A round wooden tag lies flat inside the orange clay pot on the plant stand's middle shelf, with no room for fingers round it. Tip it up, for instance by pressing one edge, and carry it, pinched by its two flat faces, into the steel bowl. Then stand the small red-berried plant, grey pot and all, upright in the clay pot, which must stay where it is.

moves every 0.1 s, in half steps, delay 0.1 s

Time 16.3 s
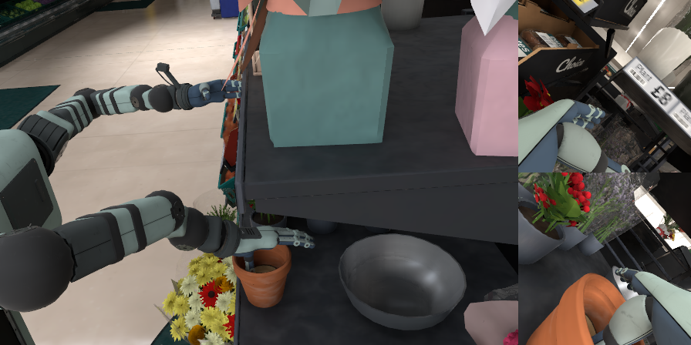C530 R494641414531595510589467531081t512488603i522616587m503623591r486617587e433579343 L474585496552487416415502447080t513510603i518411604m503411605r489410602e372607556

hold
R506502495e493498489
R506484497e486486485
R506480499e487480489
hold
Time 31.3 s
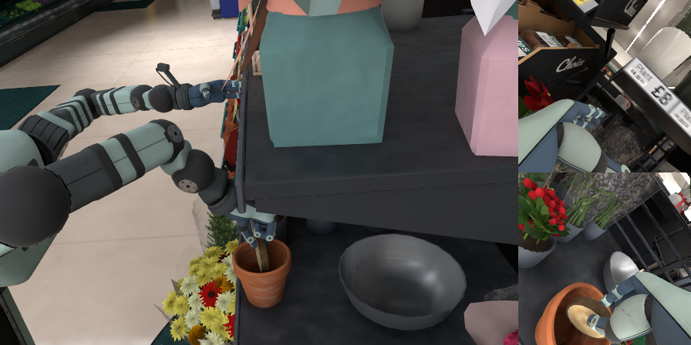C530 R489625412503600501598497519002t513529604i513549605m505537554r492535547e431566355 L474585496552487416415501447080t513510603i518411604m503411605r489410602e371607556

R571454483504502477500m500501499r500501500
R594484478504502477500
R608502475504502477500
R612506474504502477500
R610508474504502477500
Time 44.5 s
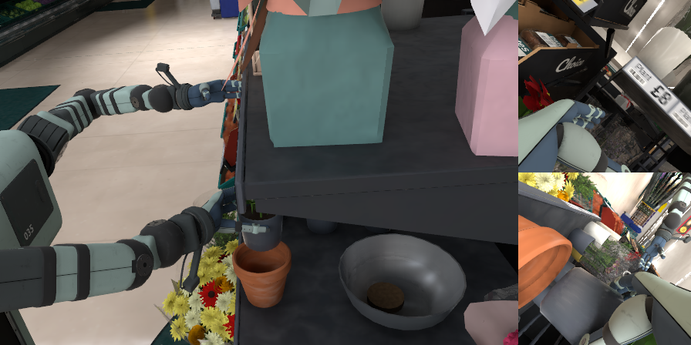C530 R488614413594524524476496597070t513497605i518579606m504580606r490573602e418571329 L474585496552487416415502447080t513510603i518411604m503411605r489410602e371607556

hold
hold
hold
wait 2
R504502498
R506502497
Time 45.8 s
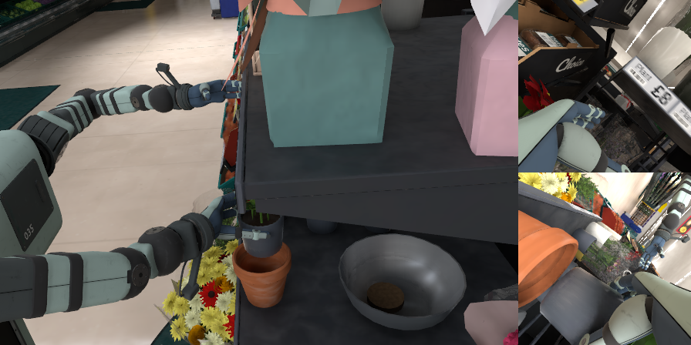C530 R488615411594524524476496597070t512497605i518579606m504580606r490573602e416572326 L474585496552487416415501447080t513510603i518411604m503411605r489410602e371607556

R500558500t500532500
R502554500
R502544500
R502534500
R502528498
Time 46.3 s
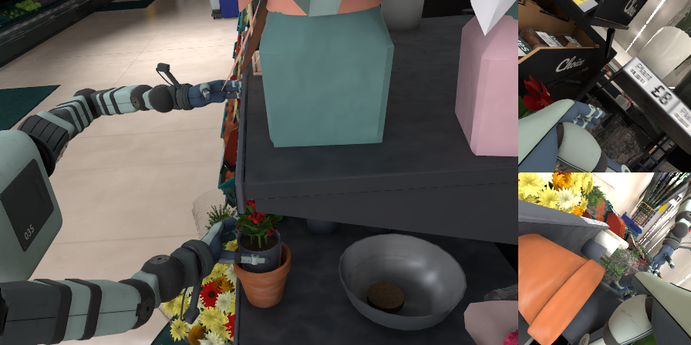C530 R487628411594525524477496597070t513497605i518579606m504580606r490573602e421579327 L474585496552487416415501447080t513510603i518411604m503411605r489410602e372607556

R504518498
hold
R502502500
hold
Rt500524501i500484500m500489499
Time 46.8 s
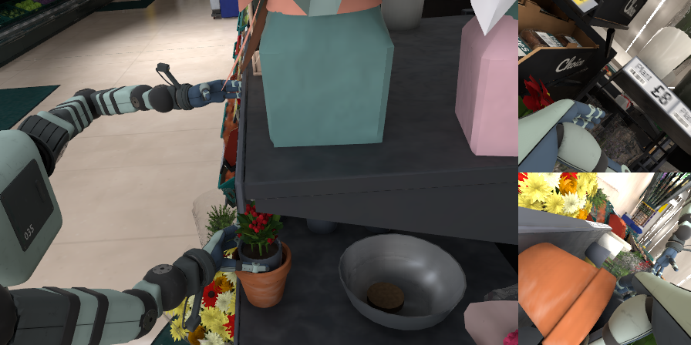C530 R487632411594525523477496597070t513497605i518579606m504580606r490573602e422581328 L474585496552487416415501447080t513510603i518411604m503411605r489410602e371607556

Rt500508501i500494500m500496500
Rt500499500i499500500m500501500
Ri499501500r500501500
Rm500501500r500502500
Rt498501500i500500501m500501500
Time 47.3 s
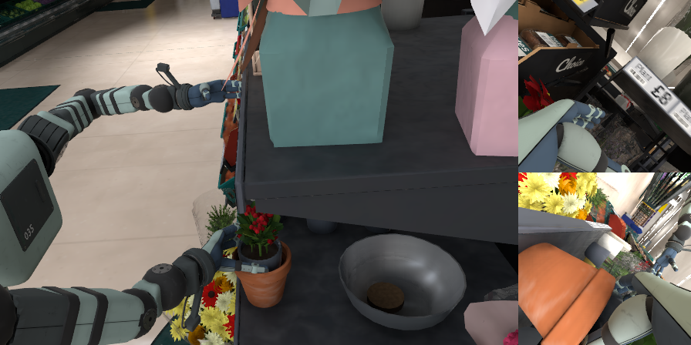C530 R487632411594524523477496597075t515494605i518581605m504581606r490573602e422581327 L474585496552487416415501447080t513510603i518411604m503411605r489410602e371607556

R504504500t499499500i500503501m500503500r500503500
Rt498494498i500508499m500509500r500509500
Rt498488494i500511496m500512497r500515499
Rt499487493i500512494m499513495r500518496
Rt501488493i500512493m499512494r500516494
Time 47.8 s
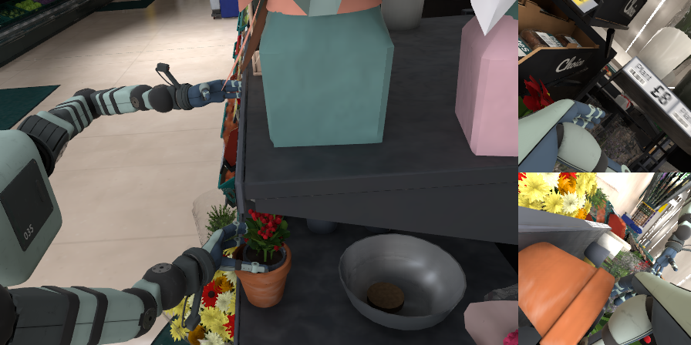C530 R487631411594524523477496597081t513489603i518588605m504589605r490584602e422581328 L474585496552487416415501447080t513510603i518411604m503411605r489410602e372607556

Rt500489493i500512492m500511493r500514492
Rt500494496m500507495
Rt500498498r500505496
hold
hold
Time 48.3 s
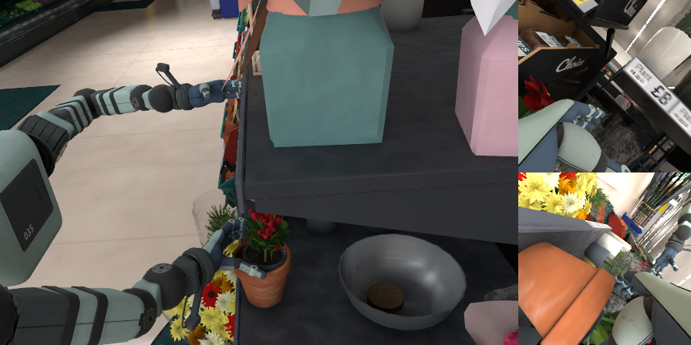C530 R487632411594524523477496597081t513474594i518603595m503604597r490603593e422581328 L474585496552487416415501447080t513510603i518411604m503411605r489410602e372607556

Rr500501500
R504502498
R502502498e484500484
R489500495
R473500491
R463496488
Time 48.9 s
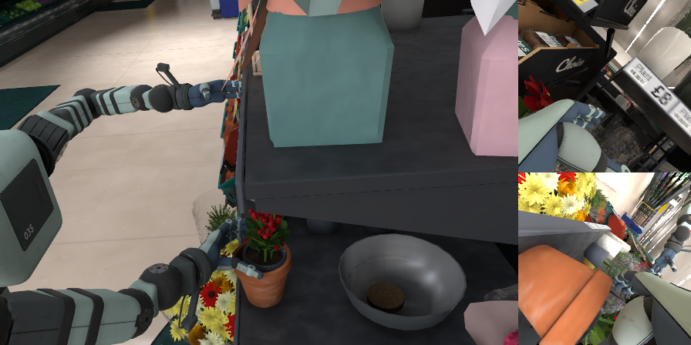C530 R485631411594524523477496597081t513475594i518604595m503604596r490605593e421582326 L474585496552487416415501447080t513510603i518411604m503411605r489410602e372607556

R456492484
R446486484
R442480482e447458477
R448480485e462426506
R465482488e479416530
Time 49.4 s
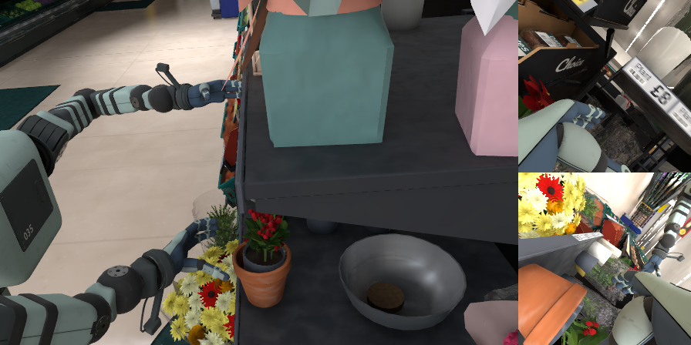C530 R470627407594524524476496597081t513475594i518604595m503604596r490605593e412578320 L474585496552487416415502447080t513510603i518411604m503411605r489410602e371607556

R485492492e486442524
hold
hold
hold
hold
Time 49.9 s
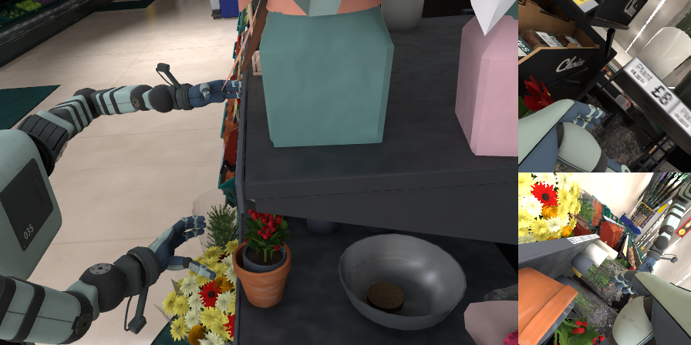C530 R466625406594525524476496597081t513475594i518604595m503604596r490605593e411566326 L474585496552487416415501447080t513510603i518411604m503411605r489410602e372607556

hold
hold
hold
hold
hold
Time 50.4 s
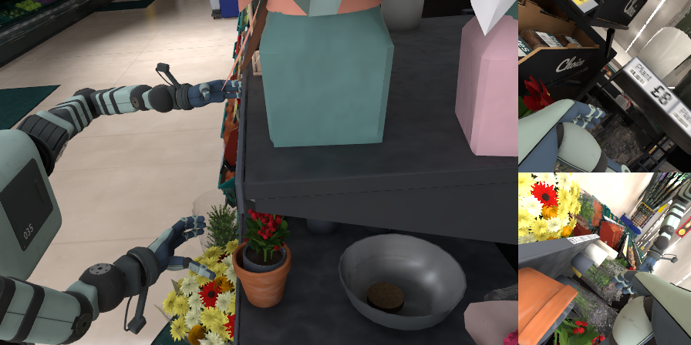C530 R466625406594524524476496597081t513475594i518604595m503604596r490605593e411566325 L474585496552487416415501447080t513510603i518411604m503411605r489410602e372607556

hold
hold
hold
hold
hold
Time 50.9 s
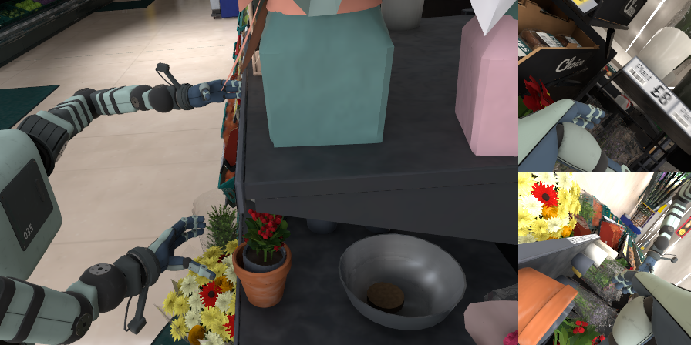C530 R466625406594524524476496597081t513475594i518604595m503604596r490605593e411566325 L474585496552487416415501447080t513510603i518411604m503411605r489410602e372607556

done
